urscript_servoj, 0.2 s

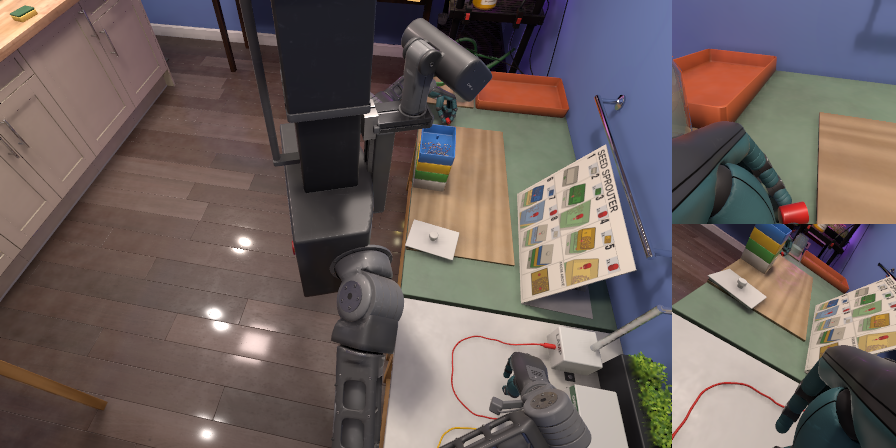R joints -43 59 58 129 106 -85 -45, 320 -399 918, 0 0 -100, 48 88 0, 6, tips 15 32 125, 16 62 126, 6 43 74, -10 40 66. L joints 43 46 12 31 73 -78 -32, 575 619 779, 7 -60 -80, -100 -9 -2, 6, tips 16 -32 124, 16 -63 125, 6 -43 71, -10 -40 63. Torso joints 393. Base. Camera -62 -536 1775, 8 58 -81, 99 -16 -2
servoj([-0.7488, 1.0353, 1.0048, 2.2454, 1.8450, -1.4908, -0.7836]) # right
rq_move(239) # right
set_thumb([0.015, 0.032, 0.125]) # right
set_index([0.016, 0.062, 0.126]) # right
set_middle([0.006, 0.043, 0.074]) # right
set_ring([-0.010, 0.040, 0.066]) # right
servoj([0.7481, 0.8047, 0.2118, 0.5415, 1.2683, -1.3691, -0.5644]) # left
rq_move(238) # left
set_thumb([0.016, -0.032, 0.124]) # left
set_index([0.016, -0.063, 0.125]) # left
set_middle([0.006, -0.043, 0.071]) # left
set_ring([-0.010, -0.040, 0.063]) # left
set_torso([0.393])
set_base([0.000, 0.000, 0.0000])

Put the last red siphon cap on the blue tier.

servoj([-0.7504, 1.0354, 1.0042, 2.2453, 1.8443, -1.4891, -0.7845]) # right
rq_move(238) # right
set_thumb([0.015, 0.031, 0.125]) # right
set_middle([0.006, 0.043, 0.073]) # right
set_ring([-0.010, 0.041, 0.066]) # right
servoj([0.7489, 0.8074, 0.2012, 0.5383, 1.2786, -1.3655, -0.5658]) # left
rq_move(242) # left
set_thumb([0.016, -0.033, 0.123]) # left
set_index([0.016, -0.062, 0.124]) # left
set_torso([0.397])
set_base([0.000, 0.000, -0.0005])
